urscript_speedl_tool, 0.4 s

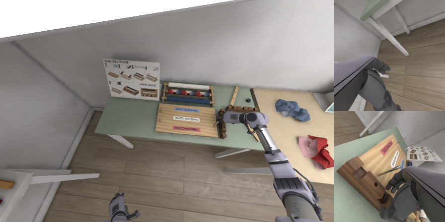R 409 742 319, 6 94 35, -99 0 16, 44, tips 15 17 124, 23 76 125, 5 76 125, -11 40 66, -27 38 60. L -250 844 -181, -1 97 -26, 58 -20 -79, 96, tips 15 12 123, 26 -105 124, 5 -106 125, -16 -106 122, -40 -102 103. Base. Camera 1597, 0 88 47, 100 0 0

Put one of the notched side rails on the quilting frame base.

speedl(in_tool([0.018, 0.001, 0.047, -0.01, 0.00, 0.00]), a=5) # right
rq_move(138) # right
set_thumb([0.000, 0.000, 0.000]) # right
set_index([0.000, 0.000, 0.000]) # right
set_middle([0.000, 0.000, 0.000]) # right
set_ring([0.000, 0.000, 0.000]) # right
set_little([0.000, 0.000, 0.000]) # right
speedl(in_tool([0.000, 0.000, 0.000, 0.00, 0.00, 0.00]), a=5) # left
rq_move(0) # left
set_thumb([0.000, 0.000, 0.000]) # left
set_index([0.000, 0.000, 0.000]) # left
set_middle([0.000, 0.000, 0.000]) # left
set_ring([0.000, 0.000, 0.000]) # left
set_little([0.000, 0.000, 0.000]) # left
set_base([0.000, 0.000, 0.000])
